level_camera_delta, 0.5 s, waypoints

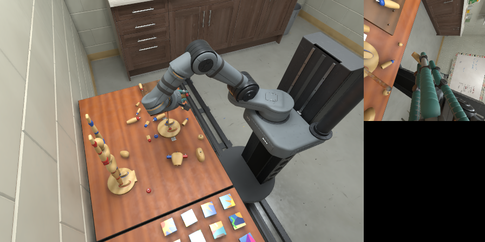R 7 745 734, 37 59 71, -33 -63 70, 28. Base. Camera 920, 0 79 61, 100 0 0

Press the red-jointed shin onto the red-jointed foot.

R486499460522436465472
